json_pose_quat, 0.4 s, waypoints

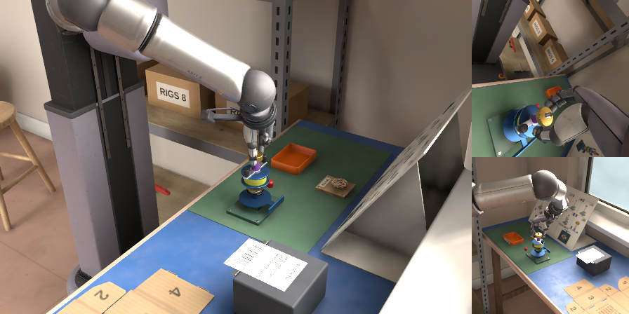R 447 -82 131, 1 -1 -100, -41 91 -2, 37, tips 12 15 104, 20 64 105, 5 64 105, -8 34 52. Base. Camera 931 -831 652, -50 70 -51, 82 57 -1
{"arm": {"position": [0.447, -0.082, 0.131], "rotation": [0.003, -0.210, 0.978, -0.007], "gripper": 0.037, "thumb": [0.012, 0.015, 0.104], "index": [0.020, 0.064, 0.105], "middle": [0.005, 0.064, 0.105], "ring": [-0.008, 0.034, 0.052]}, "base": [0.000, 0.000, 0.000]}

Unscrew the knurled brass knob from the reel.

{"arm": {"position": [0.446, -0.079, 0.133], "rotation": [-0.002, 0.315, 0.949, 0.001], "thumb": [0.012, 0.014, 0.104], "index": [0.020, 0.065, 0.105], "middle": [0.006, 0.064, 0.105], "ring": [-0.008, 0.034, 0.054]}}
